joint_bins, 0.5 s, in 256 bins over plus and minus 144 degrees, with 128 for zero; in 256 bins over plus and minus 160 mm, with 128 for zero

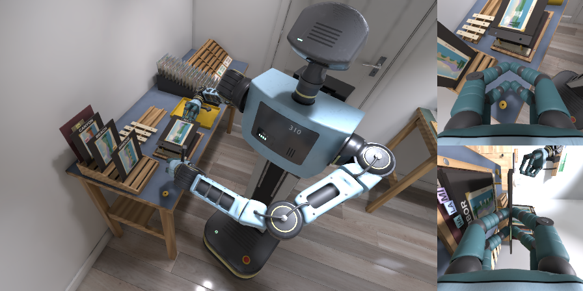R joints -48 9 74 66 -53 111 64, 47 -496 905, 91 40 -11, 10 5 99, 0, tips 19 -5 130, 19 7 131, -19 7 131, -19 -6 130. L joints 65 -12 -93 69 -77 47 -160, 292 -293 939, -36 -66 -66, -75 63 -23, 0, tips 19 6 130, 19 -8 130, -19 -6 130, -19 7 130. Torso joints 753. Base. Camera 638 140 1667, -56 -39 -73, -66 74 11

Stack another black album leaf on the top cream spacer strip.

129 129 127 126 127 128 126 0 128 128 128 128 128 128 128 128 128 128 128 128 128 128 128 128 128 128 128 0 128 128 128 128 128 128 128 128 128 128 128 128 128 128 128 128
